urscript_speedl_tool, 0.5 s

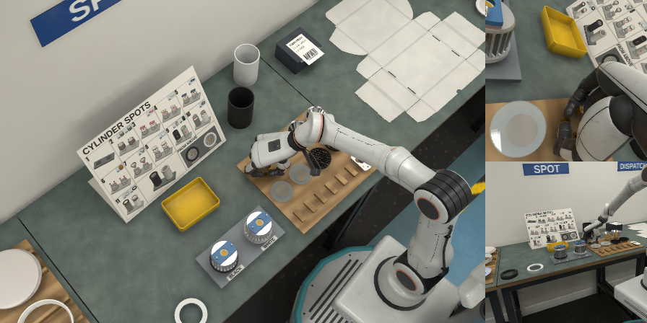R 139 1565 737, 0 100 0, -100 0 -4, 0, tips 24 51 154, 26 82 156, 9 62 93, -14 58 83, -30 58 75. Base. Camera 1566, 4 89 45, 100 -4 0

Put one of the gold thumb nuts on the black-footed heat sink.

speedl(in_tool([0.022, 0.011, -0.057, 0.00, 0.00, -0.19]), a=5)
rq_move(254)
set_thumb([0.000, 0.000, 0.000])
set_index([0.000, 0.000, 0.000])
set_middle([0.000, -0.001, -0.002])
set_ring([0.001, 0.003, -0.001])
set_little([0.000, 0.000, 0.000])
set_base([0.000, 0.000, 0.000])
